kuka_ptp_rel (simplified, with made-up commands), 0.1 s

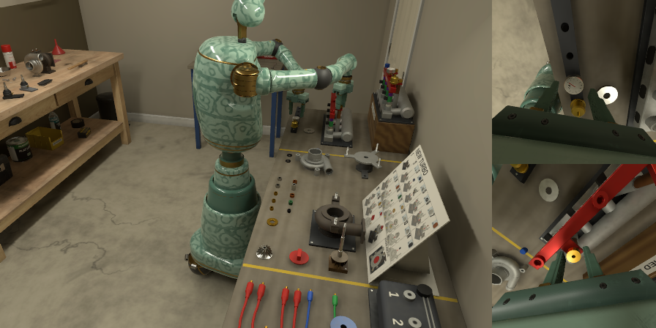R joints 94 -6 -90 51 -127 109 70, 544 41 171, -1 -1 -100, 75 66 -1, 34. L joints 89 50 -106 125 101 -90 155, 362 197 70, 0 0 -100, 77 -64 0, 56. Torso joints 373. Base. Camera -70 -1654 851, 7 86 -50, 100 -8 0

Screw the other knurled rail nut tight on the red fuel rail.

R: PTP_REL {A1 0.56, A2 -0.05, A3 -1.27, A4 0.04, A5 1.64, A6 -0.93, A7 -10.77}
